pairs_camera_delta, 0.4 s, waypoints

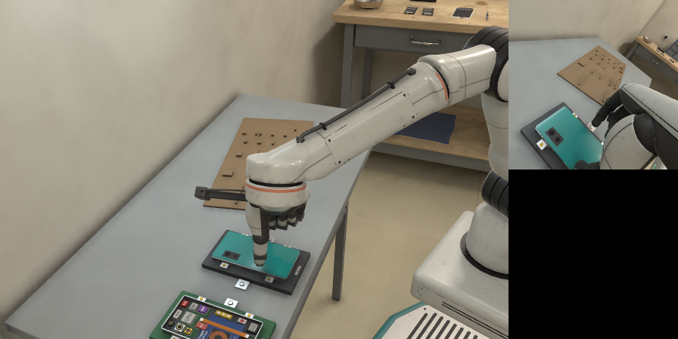R 17 143 930, -4 81 58, 13 -58 81, 44, tips 22 21 175, 22 112 176, 9 62 99, -14 57 89, -31 56 80. Base. Camera 706, -5 -82 -57

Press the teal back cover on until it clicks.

position x=+24 y=-5 z=-5 rotation rx=-0.9 ry=-13.0 rz=-9.2 grip=+1 thumb thumb_x=+0 thumb_y=-1 thumb_z=+0 index index_x=+0 index_y=-1 index_z=+0 middle middle_x=+0 middle_y=+0 middle_z=+6 ring ring_x=+0 ring_y=+0 ring_z=+4 little little_x=+0 little_y=+0 little_z=+4 | base forward=+0 left=+0 turn_left=+0.0
